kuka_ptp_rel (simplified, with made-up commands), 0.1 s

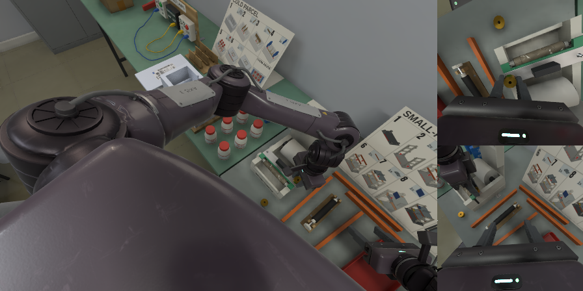R joints 73 83 -117 124 -12 -14 -111, 417 -219 175, 49 42 -76, 64 -77 0, 61. L joints 66 7 -92 68 -75 -20 111, 466 -8 95, 0 0 -100, 60 80 0, 26. Torso joints 874. Base. Camera 105 42 767, 36 33 -87, 67 -75 0

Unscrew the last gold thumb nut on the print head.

L: PTP_REL {A1 -0.11, A2 0.11, A3 0.21, A4 0.03, A5 -0.03, A6 -0.26, A7 2.29}
L: GRIP(37.8)
